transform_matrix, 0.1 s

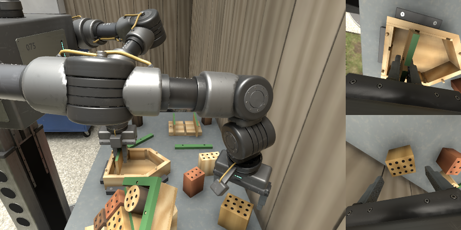R 714 -226 967, 11 20 -97, -90 45 -1, 95. L 359 -82 919, 0 -1 -100, 99 15 0, 14. Base. Camera 590 -610 1392, -10 87 -48, 99 12 1
right matrix: -0.433 -0.895 0.107 0.714 -0.873 0.445 0.198 -0.226 -0.224 -0.008 -0.974 0.967; gripper: 0.095
left matrix: -0.152 0.988 0.003 0.359 0.988 0.152 -0.010 -0.082 -0.010 0.002 -1.000 0.919; gripper: 0.014
base: 0.000 0.000 0.000

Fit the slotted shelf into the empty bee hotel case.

right matrix: -0.433 -0.895 0.107 0.714 -0.873 0.445 0.197 -0.225 -0.224 -0.008 -0.975 0.967
left matrix: -0.152 0.988 0.003 0.359 0.988 0.152 -0.009 -0.081 -0.010 0.001 -1.000 0.936
